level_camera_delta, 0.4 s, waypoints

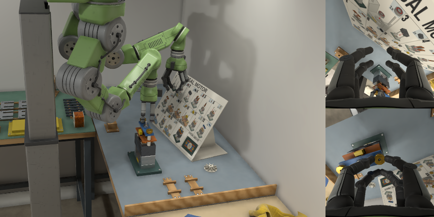R -16 716 1456, -1 100 0, -2 0 100, 18, tips 19 -17 145, 18 17 146, -18 6 145, -18 -3 145. L 98 663 1688, 0 100 0, 90 0 -45, 30, tips 19 23 147, 18 -23 147, -18 -23 147, -18 23 147. Base. Camera 1703, 3 42 91, 100 -7 0

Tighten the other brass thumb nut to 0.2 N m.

R500499498500511500502t500498500i500501500m500501500r500498500 L500500500500500500499i500500500m500500500r500500500
